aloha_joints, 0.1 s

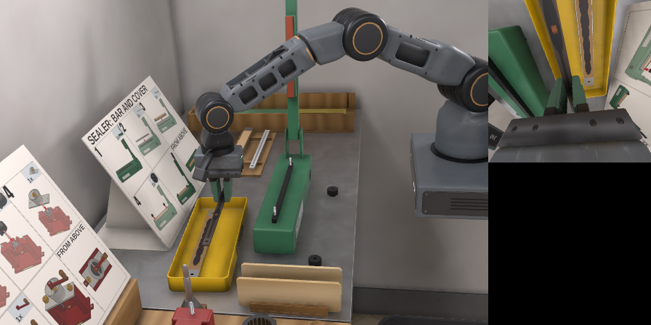R joints -27 55 61 0 64 -67, 591 267 949, -1 0 -100, 100 6 -1, 13. Torso joints 542. Base. Camera 271 1387 1559, 21 -88 -42, -98 -20 -8
[-0.465, 0.966, 1.067, 0.003, 1.113, -1.163, 0.14, 0.542, 0.000, 0.000, 0.000]

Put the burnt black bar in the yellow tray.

[-0.465, 1.011, 1.075, 0.004, 1.061, -1.164, 0.00, 0.542, 0.000, 0.000, 0.000]
